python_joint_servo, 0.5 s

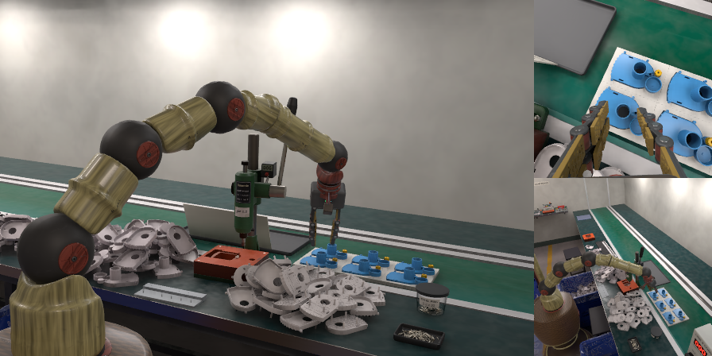R joints 19 43 17 55 23 48 -56, 863 -193 95, 38 18 -91, 41 -91 -1, 42. Torso joints 72. Base. Camera -725 -763 596, 89 42 -20, 43 -90 3
arm.servo_j([0.324, 0.759, 0.296, 0.955, 0.402, 0.845, -0.972])
arm.gripper.move(0.042)
torso.move(0.072)
base.move(0.000, 0.000, 0.000)

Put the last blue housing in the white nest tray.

arm.servo_j([0.342, 0.686, 0.233, 0.944, 0.365, 1.000, -0.925])
arm.gripper.move(0.089)
